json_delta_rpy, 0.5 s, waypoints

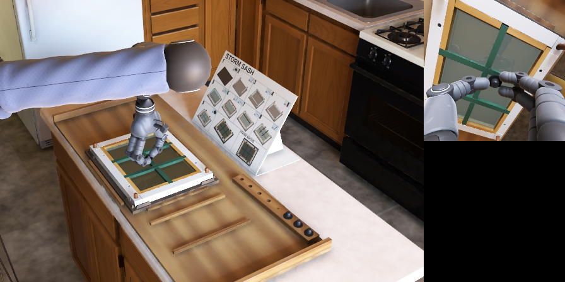R 650 -143 82, 0 -1 -100, -95 -30 0, 17, tips 0 -21 159, 15 19 160, -15 19 160. Base. Camera -60 -1521 1150, 48 69 -54, 82 -57 1

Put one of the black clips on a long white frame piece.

{"arm": {"position": {"x": -65.3, "y": 107.9, "z": -0.9}, "rotation": {"roll": 0.2, "pitch": 0.3, "yaw": 0.0}, "grip": 0.01, "thumb": {"thumb_x": 0.0, "thumb_y": 5.8, "thumb_z": -3.0}, "index": {"index_x": 0.0, "index_y": -4.9, "index_z": -2.1}, "middle": {"middle_x": 0.0, "middle_y": -4.9, "middle_z": -2.1}}}
